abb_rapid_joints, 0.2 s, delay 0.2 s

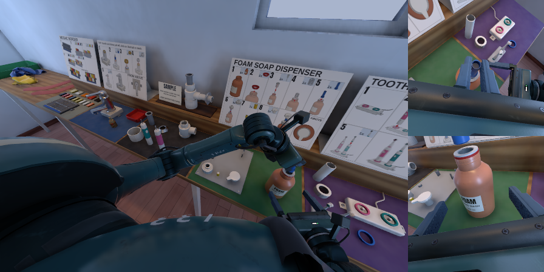R joints -24 22 -12 126 -149 23 -17, 408 -137 79, 85 46 -27, 48 -88 1, 110. L joints 43 9 -50 111 -142 76 10, 454 -106 209, 41 -65 -64, -85 -53 0, 16. Torso joints 438. Base. Camera 103 37 548, 64 32 -69, 45 -89 0
T_ROB_R: MoveAbsJ [-23.8,21.8,-11.8,125.6,-149.5,23.2,-17.2], vmax, fine, tool0;
T_ROB_R: g_MoveTo 110.0;
T_ROB_L: MoveAbsJ [43.5,8.9,-50.1,110.7,-142.0,76.4,10.5], vmax, fine, tool0;
T_ROB_L: g_MoveTo 16.1;
Set_torso [438.5];
Set_base [0.0,0.0,0.0];

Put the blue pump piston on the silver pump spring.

T_ROB_L: MoveAbsJ [43.4,8.7,-50.3,110.4,-142.2,76.1,10.5], vmax, fine, tool0;
T_ROB_L: g_MoveTo 0.0;
